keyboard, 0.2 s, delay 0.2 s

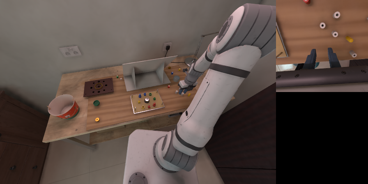R 339 620 447, -1 100 0, 97 1 22, 30. Base. Head 5 54. Camera 1543, 0 81 59, 100 0 0

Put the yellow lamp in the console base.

> d31 f8 w9
